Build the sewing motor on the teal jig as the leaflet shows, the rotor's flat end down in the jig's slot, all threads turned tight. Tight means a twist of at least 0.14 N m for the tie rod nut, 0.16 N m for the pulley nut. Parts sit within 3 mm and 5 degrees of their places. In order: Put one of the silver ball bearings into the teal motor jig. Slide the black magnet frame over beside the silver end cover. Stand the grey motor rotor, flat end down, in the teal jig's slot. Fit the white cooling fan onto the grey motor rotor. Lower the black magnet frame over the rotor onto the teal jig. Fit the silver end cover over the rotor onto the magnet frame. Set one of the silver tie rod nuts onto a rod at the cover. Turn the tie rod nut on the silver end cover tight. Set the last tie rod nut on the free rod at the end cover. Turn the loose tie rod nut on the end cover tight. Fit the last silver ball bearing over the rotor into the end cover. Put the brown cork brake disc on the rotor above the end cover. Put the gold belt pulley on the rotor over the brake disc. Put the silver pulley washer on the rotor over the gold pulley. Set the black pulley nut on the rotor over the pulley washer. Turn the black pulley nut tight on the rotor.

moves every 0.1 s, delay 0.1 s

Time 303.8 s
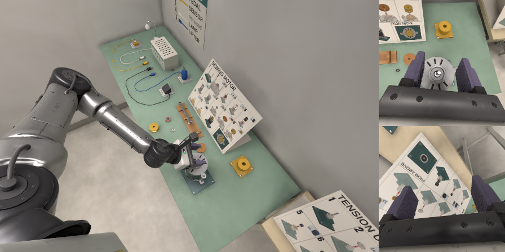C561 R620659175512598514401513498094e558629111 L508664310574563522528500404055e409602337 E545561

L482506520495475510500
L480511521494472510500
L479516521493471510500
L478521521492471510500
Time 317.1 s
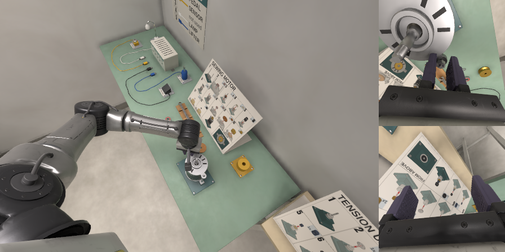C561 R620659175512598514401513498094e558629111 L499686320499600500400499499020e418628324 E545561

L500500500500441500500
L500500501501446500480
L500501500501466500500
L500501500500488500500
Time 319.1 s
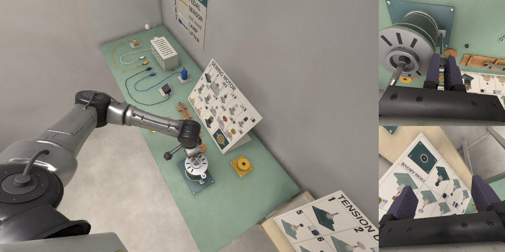C561 R620659175512598514401513498094e558629111 L499686320500600500479500598012e421617333 E545561

L498499500500559500500
L499499500500559500500e506486509
L499500500500558501500
L499500501500559501500
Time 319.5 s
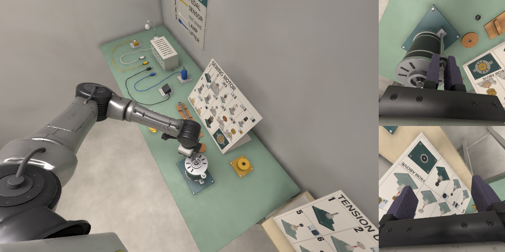C561 R620659175512598514401513498094e558629111 L499686320500600500561500579012e423612337 E545561

L499499501500559501500
L499499501500559501500
L499499501500559500500
L500499501500559500500
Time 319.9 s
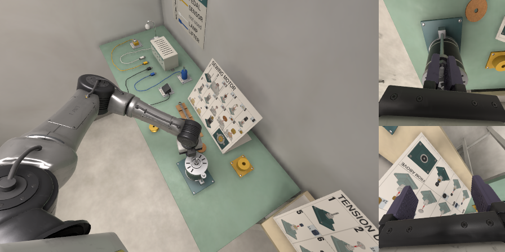C561 R620659175512598514401513498094e558629111 L499686320500600500600500503012e426608339 E545561

L500499501500559500500e508487506
L500499501500559500500
L500500501500558500500
L500500501500555500500
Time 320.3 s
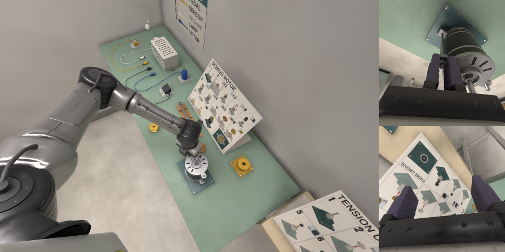C561 R620659175512598514401513498094e558629111 L499686320500600500566500425012e429603341 E545561

L500499500500535500500
hold
L501499500500502500500
hold
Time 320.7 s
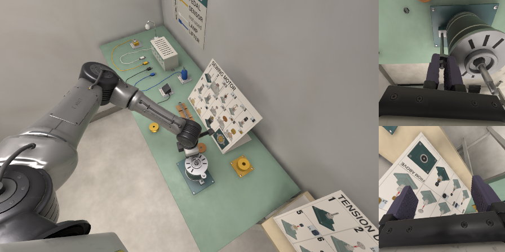C561 R620659175512598514401513498094e558629111 L499686320500600500530500405012e430601342 E545561

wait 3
L501499500500500500510
L501499500500500500508
hold
hold
L500500500
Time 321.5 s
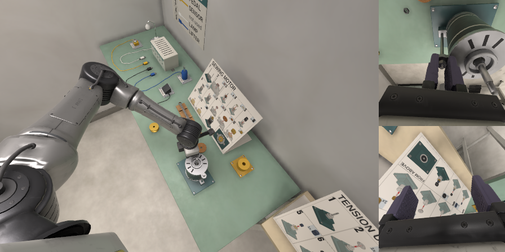C561 R620659175512598514401513498094e558629111 L499686320500600500530500405022e430601342 E545561

hold
L499501500500487500500
L500500500500464500500
L499500500500447500500e494507497
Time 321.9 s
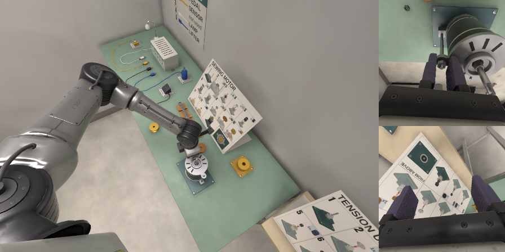C561 R620659175512598514401513498094e558629111 L499686320500600500552500415020e429603341 E545561

L499500500500442500500
L500500500501441500500
L500500500501441500500
L500500500500442500500
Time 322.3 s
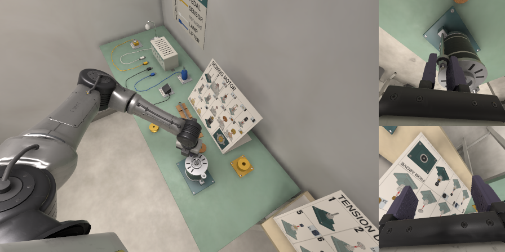C561 R620659175512598514401513498094e558629111 L499686320500600500599500485020e426607339 E545561

L500500501500442500500
L500500500500441500500
L500500499500441500500
L500500500501442500500e496509495
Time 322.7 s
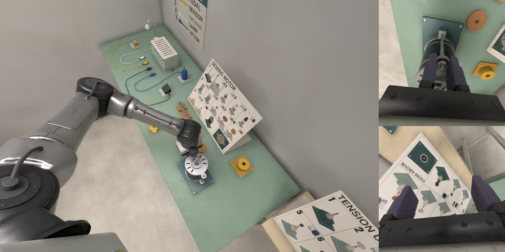C561 R620659175512598514401513498094e558629111 L498686320499600500575501566020e423612336 E545561

L500500500501442500500
L500500500500442500500
L500500500500442500500
L500500500501442500500
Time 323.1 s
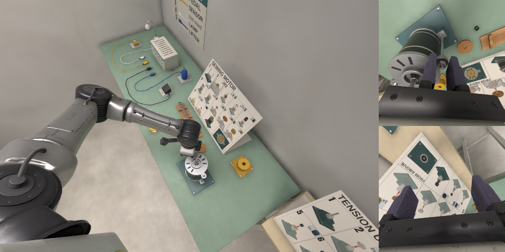C561 R620659175512598514401513498094e558629111 L498686320499600500498500600020e421617333 E545561

L500500500501441500500
L500500500500441499500e496510492
L500500500500441499500
L500500500501442500500
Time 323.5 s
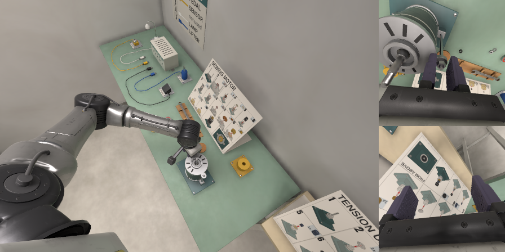C561 R620659175512598514401513498094e558629111 L499685321500600500422500562020e419622330 E545561

L500501499500442500500
L500500500500442500500
L500500501501442500500
L500500500501442500500e498513488
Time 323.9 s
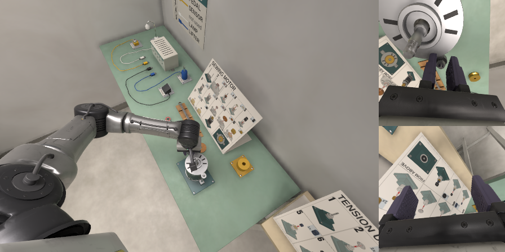C561 R620659175512598514401513498094e558629111 L499686321500600500402500481020e418629324 E545561

L500500500500442500500
L500500500500454500480
L500501500500477500500
hold
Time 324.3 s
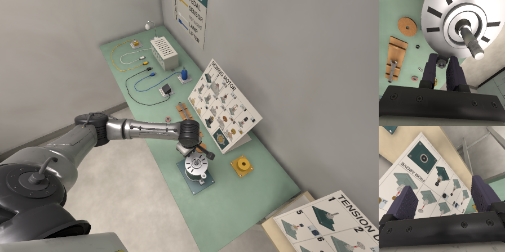C561 R620659174512598514401513498094e558629111 L498686320499600499432499426017e417633319 E545561

hold
hold
hold
L500500499500513500500
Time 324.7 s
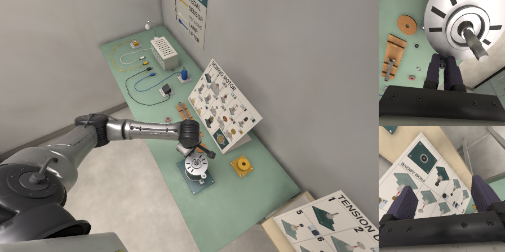C561 R620659175512598514401513498094e558629111 L499686321500600500433499426012e417633319 E545561

L500500499500537500500
L500500499500553500500
L499500499500558500500e502482516
L499500499500559500500
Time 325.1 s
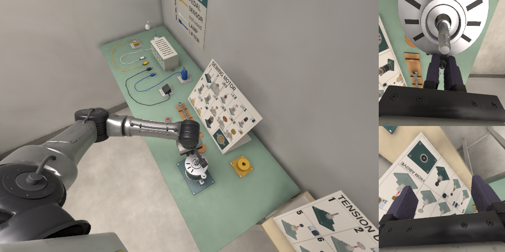C561 R620659175512598514401513498094e558629111 L499686321500600500401500485012e418628324 E545561

L499500499499559501500
L499500499499559501500
L499500499500559501500
L498500499500559501500
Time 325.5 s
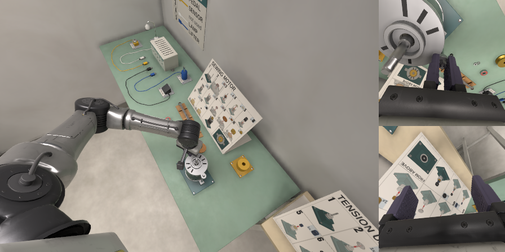C561 R620659175512598514401513498094e558629111 L499686321500600500426500567012e420622329 E545561

L498500499499559501500e504485512
L498500499499559501500
L498500500500559501500
L498500500500559501500
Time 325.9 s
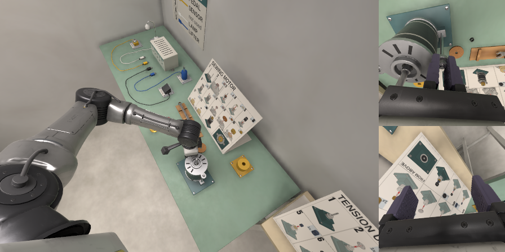C561 R620658175512598514401513498094e558629111 L499686320500600500504500600012e422616334 E545561

L498500500500559501500
L498500500500559500500
L498500501500559500500e506485508
L498500501500559501500
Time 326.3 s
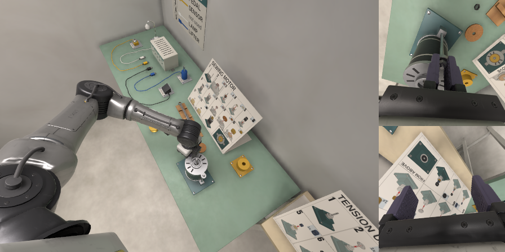C561 R620658175512598514401513498094e558629111 L499686320500600500579500561012e424611337 E545561

L498500501500559501500
L499500501500559501500
L499500501500558500500
L499500501500559500500
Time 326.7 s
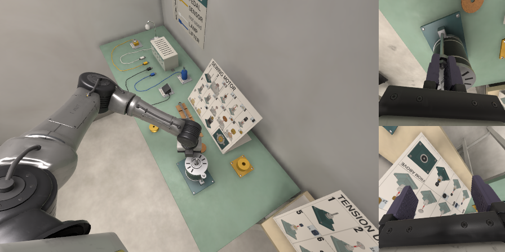C561 R620659175512598514401513498094e558629111 L499686320500600499598500478012e426607339 E545561

L499500501500559500500
L500500501500559500500
L500500501500559500500e509487506
L500500501500546500500
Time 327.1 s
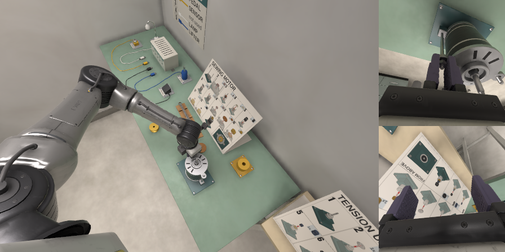C561 R620659175512598514401513498094e558629111 L498686320500600500545500411012e429602342 E545561

L500499500500523500500
hold
hold
hold
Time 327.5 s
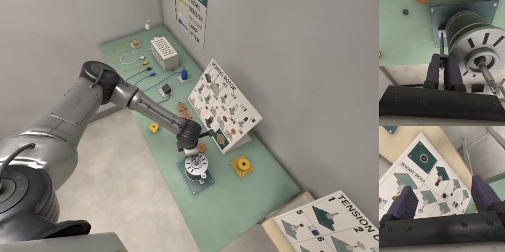C561 R620659175512598514401513498094e558629111 L498686320500600500527500404012e430601342 E545561

hold
hold
hold
hold
L500498500500500500510
L500498500500500500508
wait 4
L500501500500487500500
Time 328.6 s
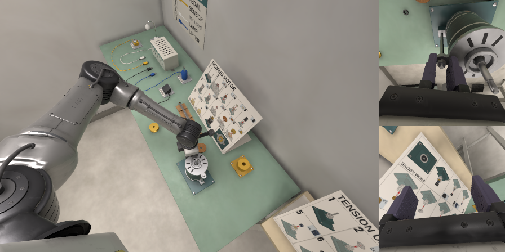C561 R620659175512598514401513498094e558629111 L499686320500600500527500404020e430600342 E545561

L500501500500464500500
L500500500501447500500
L499500500501442500500
L500500500500441500500
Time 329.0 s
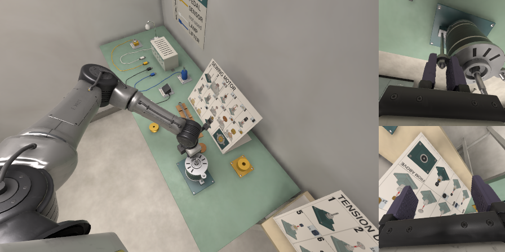C561 R620659175512598514401513498094e558629111 L499686320500600500574500433020e427605341 E545561

L500500500500441500500
L500500500500442500500e495508496
L500501500500442500500
L500500500501441500500
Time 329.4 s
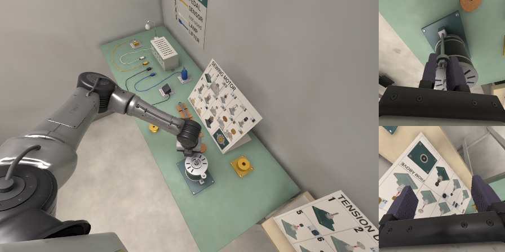C561 R620659175512598514401513498094e558629111 L498686320500600500599500513020e425609338 E545561

L500500499501441500500
L500500499500442500500
L500500500500442500500
L500500501501441500500
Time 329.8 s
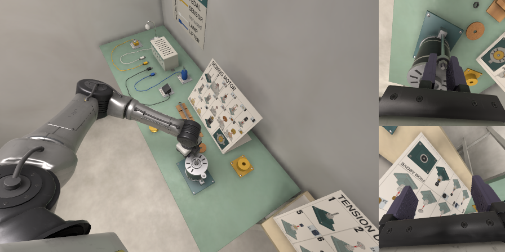C561 R620659175512598514401513498094e558629111 L498686320499600500553501585020e422614335 E545561

L500501500501442500500e495510494
L500501500500442500500
L500500500500442499500
L499500500501442500500
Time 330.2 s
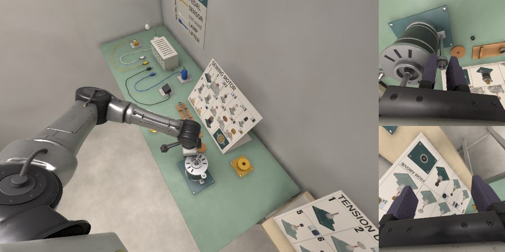C561 R620659175512598514401513498094e558629111 L499686321499600500469500595020e420619332 E545561

L500500500501441500500
L501500500500442500500e497511491
L500500500500442500500
L499500500501441500500
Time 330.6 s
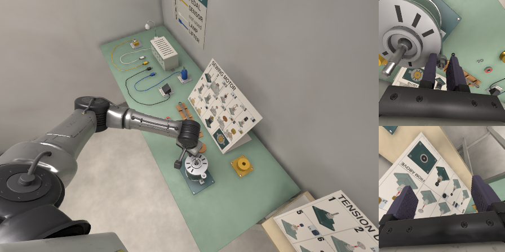C561 R620659175512598514401513498094e558629111 L499686320499600500408500538020e419624328 E545561

L499500499501441500500
L500500499500442499500
L500500501500441499500e497514487
L500501500500455500480
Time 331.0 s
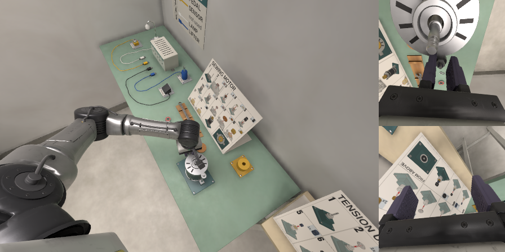C561 R620659175512598514401513498094e558629111 L498686320500600500412500453020e417631322 E545561

L500500500501478500500
L500500500
hold
hold
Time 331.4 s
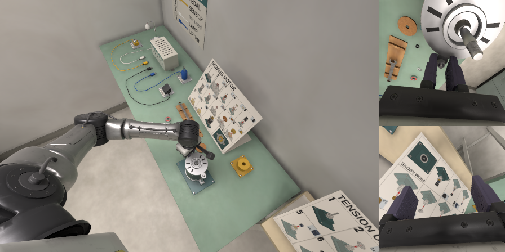C561 R620659175512598514401513498094e558629111 L499686321500600500430500429013e417633320 E545561

hold
L499500499499513501500
L499500499499537501500
L499500499500553500500
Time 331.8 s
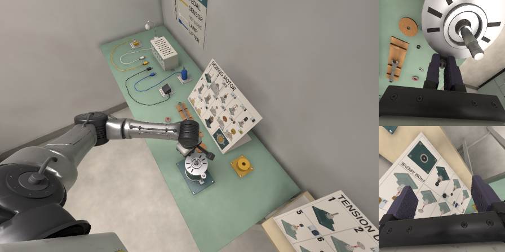C561 R620659175512598514401513498094e558629111 L499686321500600500421500439012e417631322 E545561

L499500499500559500500e503482516
L499500499499560501500
L498500499499560501500
L498500499500560501500
